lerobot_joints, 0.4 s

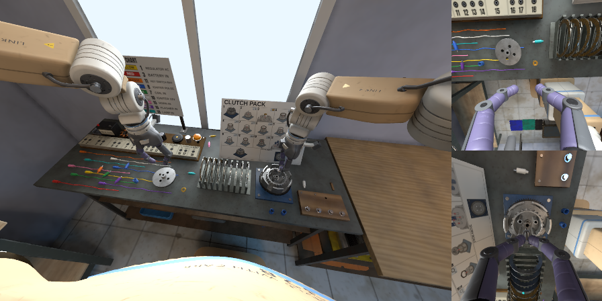R joints 99 8 -115 70 -70 16 -26, 459 -158 956, 0 0 -100, -100 1 0, 3, tips 0 -10 146, 0 9 146. L joints 121 36 -126 113 -66 16 -107, 369 283 1024, 0 0 -100, 0 -100 0, 28, tips 0 23 146, 0 -22 147. Torso joints 573. Base. Head 8 49. Camera 96 13 1439, 64 9 -76, 14 -99 0
{"right_j1.pos": 99.1, "right_j2.pos": 8.0, "right_j3.pos": -115.4, "right_j4.pos": 70.2, "right_j5.pos": -69.8, "right_j6.pos": 16.0, "right_j7.pos": -26.5, "right_grip.pos": 2, "right_thumb_x.pos": 0.0, "right_thumb_y.pos": -10.1, "right_thumb_z.pos": 145.6, "right_index_x.pos": 0.0, "right_index_y.pos": 9.4, "right_index_z.pos": 146.3, "left_j1.pos": 121.2, "left_j2.pos": 36.0, "left_j3.pos": -125.6, "left_j4.pos": 113.2, "left_j5.pos": -65.6, "left_j6.pos": 16.0, "left_j7.pos": -107.0, "left_grip.pos": 22, "left_thumb_x.pos": 0.0, "left_thumb_y.pos": 22.8, "left_thumb_z.pos": 146.3, "left_index_x.pos": 0.0, "left_index_y.pos": -22.1, "left_index_z.pos": 146.9, "t1.pos": 573.4, "forward.pos": 0.0, "left.pos": 0.0, "turn_left.pos": 0.0, "pan.pos": 7.9, "tilt.pos": 49.2}

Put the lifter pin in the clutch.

{"right_j1.pos": 97.4, "right_j2.pos": 8.1, "right_j3.pos": -115.9, "right_j4.pos": 69.7, "right_j5.pos": -68.4, "right_j6.pos": 14.7, "right_j7.pos": -26.7, "right_grip.pos": 0, "right_thumb_x.pos": 0.0, "right_thumb_y.pos": -3.1, "right_thumb_z.pos": 142.6, "right_index_x.pos": 0.0, "right_index_y.pos": -1.0, "right_index_z.pos": 141.9, "left_j1.pos": 121.2, "left_j2.pos": 36.0, "left_j3.pos": -125.6, "left_j4.pos": 113.1, "left_j5.pos": -65.5, "left_j6.pos": 16.0, "left_j7.pos": -107.1, "left_grip.pos": 22, "left_thumb_x.pos": 0.0, "left_thumb_y.pos": 22.8, "left_thumb_z.pos": 146.3, "left_index_x.pos": 0.0, "left_index_y.pos": -22.6, "left_index_z.pos": 146.7, "t1.pos": 573.5, "forward.pos": 0.0, "left.pos": 0.0, "turn_left.pos": 0.0, "pan.pos": 7.8, "tilt.pos": 49.3}
